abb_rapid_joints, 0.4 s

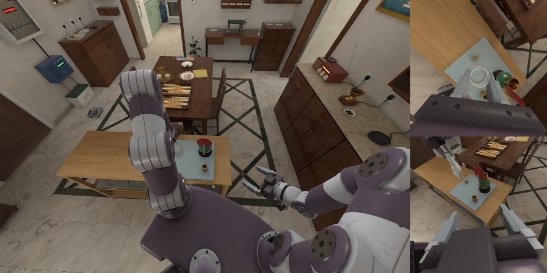R joints 14 4 50 129 -77 -56 -7, 309 -62 386, 34 75 -56, 92 -38 3, 94. L joints 40 22 25 122 0 -12 -157, 345 426 324, 29 24 -93, 87 -47 15, 37. Torso joints 940. Base. Camera 8 34 1007, 53 26 -81, 44 -90 0
T_ROB_R: MoveAbsJ [13.8,4.2,50.5,129.1,-77.4,-56.4,-6.8], vmax, fine, tool0;
T_ROB_R: g_MoveTo 94.0;
T_ROB_L: MoveAbsJ [39.7,22.5,24.9,122.1,0.4,-11.6,-157.1], vmax, fine, tool0;
T_ROB_L: g_MoveTo 37.0;
Set_torso [939.9];
Set_base [0.0,0.0,0.0];

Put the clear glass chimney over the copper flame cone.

T_ROB_L: MoveAbsJ [30.2,19.1,17.7,115.7,-6.9,5.7,-150.2], vmax, fine, tool0;
T_ROB_L: g_MoveTo 27.1;
Set_base [-0.1,-0.1,0.0];
